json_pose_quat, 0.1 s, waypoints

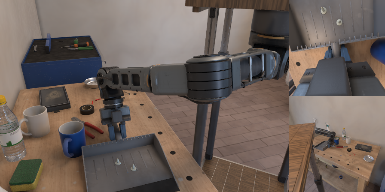R 664 -396 902, 26 26 -93, 71 -70 0, 26. Camera 1210 -7 1401, -79 -42 -44, -47 88 0
{"arm": {"position": [0.664, -0.396, 0.902], "rotation": [0.074, -0.907, -0.377, -0.174], "gripper": 0.026}}

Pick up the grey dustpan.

{"arm": {"position": [0.665, -0.395, 0.921], "rotation": [0.073, -0.907, -0.377, -0.174], "gripper": 0.000}}
